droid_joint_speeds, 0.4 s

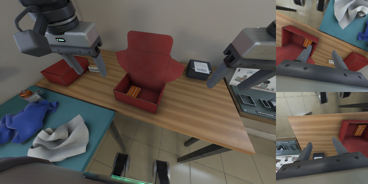R joints 117 56 -83 129 -69 100 -105, 327 -191 227, 18 0 -98, -1 100 -1, 68. L joints 128 56 -95 129 113 -95 73, 327 189 227, 17 0 -98, 0 100 0, 68. Torso joints 270. Base. Head 9 48. Camera 118 12 391, 66 10 -74, 16 -99 0

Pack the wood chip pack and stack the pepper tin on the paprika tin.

[0.00, 0.00, 0.00, 0.00, 0.00, 0.00, 0.00, 0.38, 0.00, 0.01, 0.00, 0.00, 0.00, 0.00, 0.00, 0.38, 0.000, -0.015, 0.000, 0.211, 0.00, 0.00]
